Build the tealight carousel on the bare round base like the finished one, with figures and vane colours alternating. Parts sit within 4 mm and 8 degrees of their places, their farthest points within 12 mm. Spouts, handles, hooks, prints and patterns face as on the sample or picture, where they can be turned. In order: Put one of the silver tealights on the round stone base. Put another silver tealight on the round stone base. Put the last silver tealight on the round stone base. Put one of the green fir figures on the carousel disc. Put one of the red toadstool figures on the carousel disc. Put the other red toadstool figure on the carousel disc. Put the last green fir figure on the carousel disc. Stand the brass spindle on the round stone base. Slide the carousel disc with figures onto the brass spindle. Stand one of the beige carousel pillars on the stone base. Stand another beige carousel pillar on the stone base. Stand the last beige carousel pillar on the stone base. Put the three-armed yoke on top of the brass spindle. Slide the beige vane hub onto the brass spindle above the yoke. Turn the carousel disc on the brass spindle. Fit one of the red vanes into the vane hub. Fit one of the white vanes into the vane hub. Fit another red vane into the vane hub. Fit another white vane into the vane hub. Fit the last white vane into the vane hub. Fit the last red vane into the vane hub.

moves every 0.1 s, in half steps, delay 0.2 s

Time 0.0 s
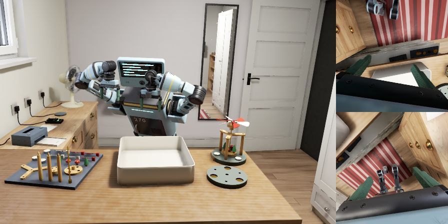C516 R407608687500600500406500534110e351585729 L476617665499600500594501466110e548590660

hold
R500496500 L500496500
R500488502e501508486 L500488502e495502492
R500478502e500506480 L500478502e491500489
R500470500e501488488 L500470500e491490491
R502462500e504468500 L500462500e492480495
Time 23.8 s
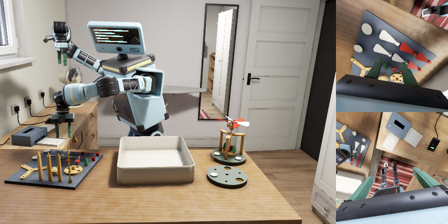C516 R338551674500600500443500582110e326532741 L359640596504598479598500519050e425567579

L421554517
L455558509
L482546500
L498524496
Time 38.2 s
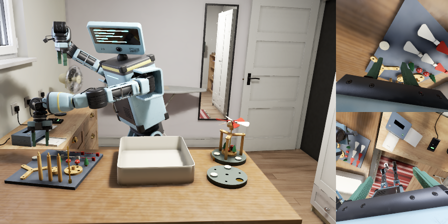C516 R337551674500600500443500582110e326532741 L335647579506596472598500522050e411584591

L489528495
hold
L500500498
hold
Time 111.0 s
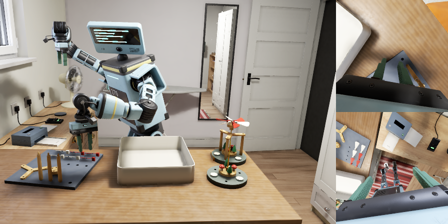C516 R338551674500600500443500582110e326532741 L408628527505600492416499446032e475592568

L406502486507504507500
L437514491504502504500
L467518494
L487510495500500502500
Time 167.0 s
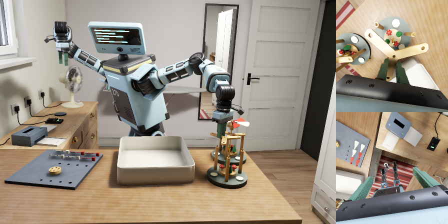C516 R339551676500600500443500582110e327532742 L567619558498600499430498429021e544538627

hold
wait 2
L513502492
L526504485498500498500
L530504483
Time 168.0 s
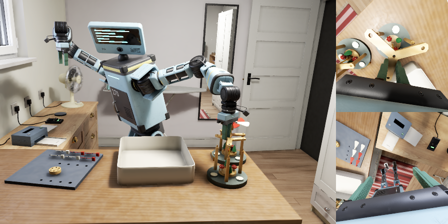C516 R339551676500600500443500582110e327532742 L573620554499600498430498429021e544542623

hold
hold
L500504500
L500508500
L500512500
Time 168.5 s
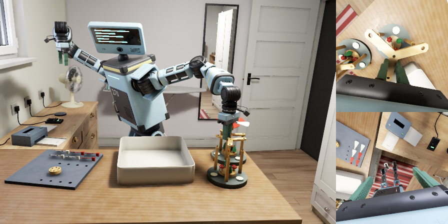C516 R339551676500600500443500582110e327532742 L573620554499600498430498429021e544543623

L500512498
L500510498
L500510500
L500510502
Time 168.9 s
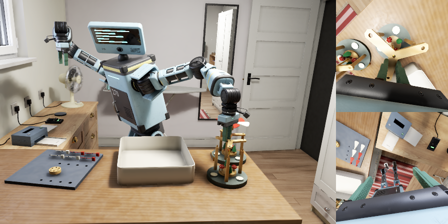C516 R339551676500600500443500582110e327532742 L573623554499600498430498429021e545544623

L500510500
L500510500
L500510500
L500510500
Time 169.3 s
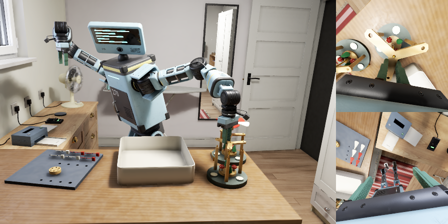C516 R339551676500600500443500582110e327532742 L573625554499600498430498429021e545545622

L500510500
L500510500
L500512500
L500512500
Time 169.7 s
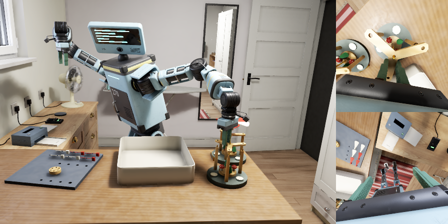C516 R339551676500600500443500582110e327532742 L573627554499600498430498429021e545546622

L500510500
L500510500
L500510500
L500510500
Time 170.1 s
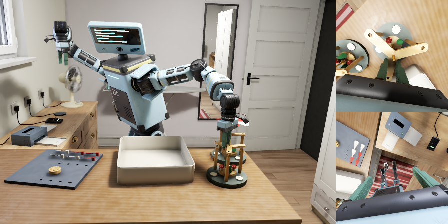C516 R339551676500600500443500582110e327532742 L573629554499600498430498429021e545547622

L500510500
L500510500
L500510500
L500512500
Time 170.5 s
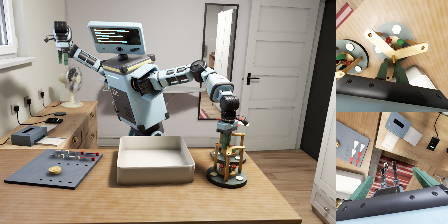C516 R339551676500600500443500582110e327532742 L573632554499600498430498429021e546548621

L500516500500502498500
L500498498500500500500
hold
hold
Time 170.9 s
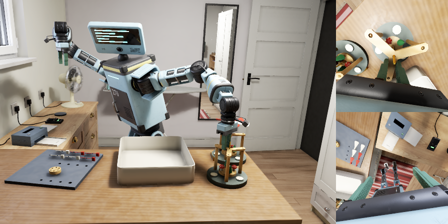C516 R338551676500600500443500582110e327532742 L573633554500600498430498429021e546549621

hold
hold
hold
L500500500498502498500
L500504500
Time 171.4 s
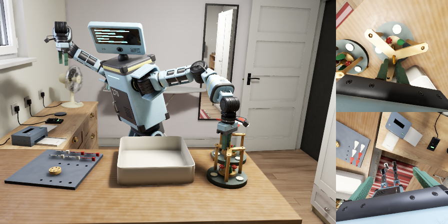C516 R339551676500600500443500582110e327532742 L573632554499600499430498428021e546549621

L500508500
L500512502
L500516502
L500518500
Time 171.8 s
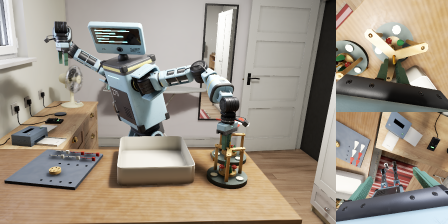C516 R339551676500600500443500582110e327532742 L573633554500600497430498429021e546549621

L498522500
L496524500
L496522500500500502500
hold
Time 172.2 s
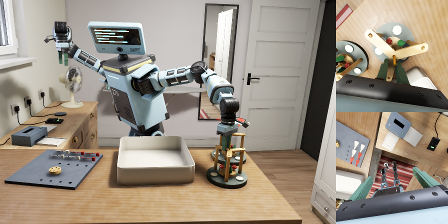C516 R338551676500600500443500582110e327532742 L574634554500600498430499429021e546550621

hold
L492522499
L490522501
hold
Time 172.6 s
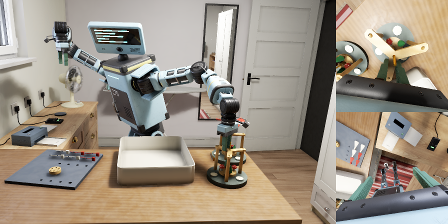C516 R338551676500600500443500582110e327532742 L574634554500600498430498429021e546550621

L490522501
hold
hold
hold
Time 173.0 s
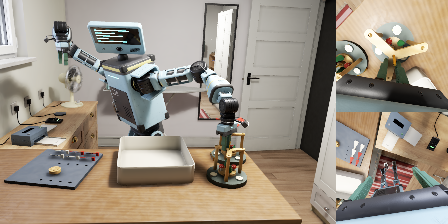C516 R338551676500600500443500582110e327532742 L573634554501600497430499429021e546550621

L488522501
hold
L488522501
L488522501
hold
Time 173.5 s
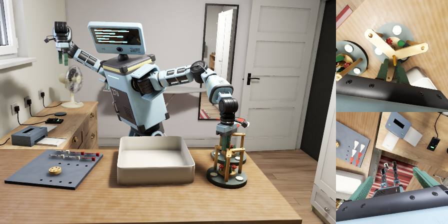C516 R338551676500600500443500582110e327532742 L573634554501600497430499429021e546549621

hold
hold
L492510501
L494500501
L496498498
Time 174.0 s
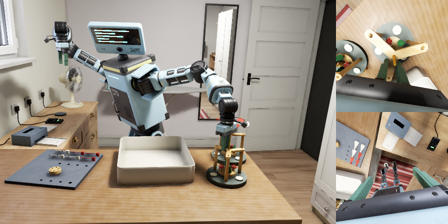C516 R338551676500600500443500582110e327532742 L573634555501600497430498429021e546549622

L496498500500500504515
hold
hold
L500500500502500500500
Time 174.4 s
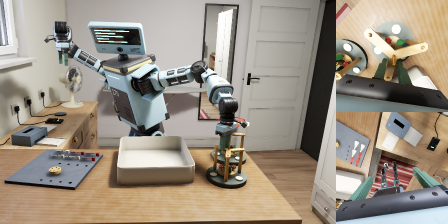C516 R339551676500600500443500582110e327532742 L572634554499600497430497429035e546549622

L500498500
L500488500
L498474500
L476466499
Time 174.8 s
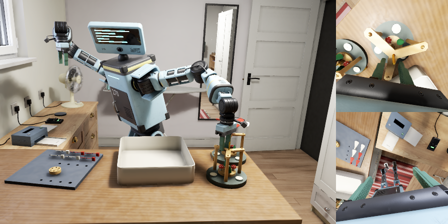C516 R339551676500600500443500582110e327532742 L572634554499600498430498429036e546549622

L449466496500500500534
L417480495e485454506
L393496494e479456496
L381506493e479464490
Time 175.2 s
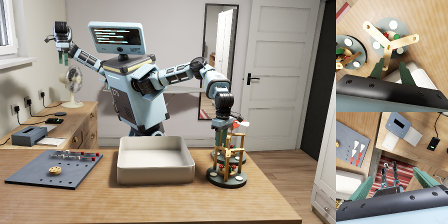C516 R339551676500600500443500582110e327532742 L564627554499600498430498429049e545544624

L381510493e478472482
L381512493e477474476
L379512493
L379512493
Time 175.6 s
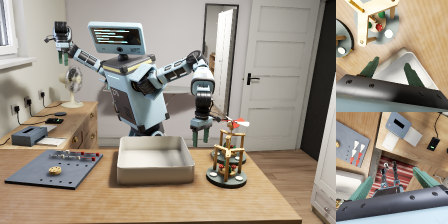C516 R339551676500600500443500582110e327532742 L539628553500600498430499429070e540536621

L381512493
L381510493
L379510493
L379512493e464506446
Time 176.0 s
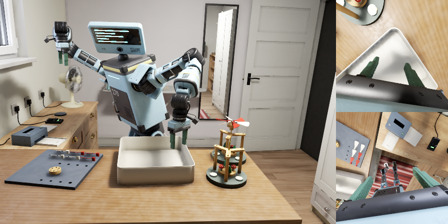C516 R339551676500600500443500582110e327532742 L512630551499600499430499429070e535532614

L381512493
L381512493
L380510491
L381512493
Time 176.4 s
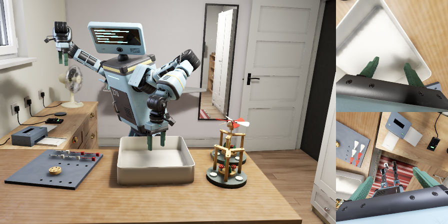C516 R339551676500600500443500582110e327532742 L486632550499600499430499429070e527534602

L381512493
L378512491
L380510491
L399508493
